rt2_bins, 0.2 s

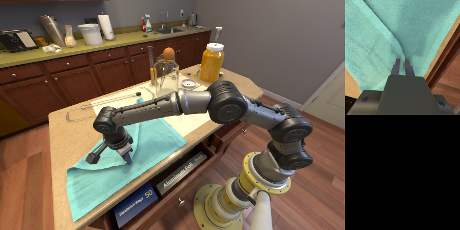R 365 451 22, 7 1 -100, -98 -21 -7, 14. Camera 66 450 497, 58 -44 -69, -61 -80 0

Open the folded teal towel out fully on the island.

0 128 128 128 128 128 128 233
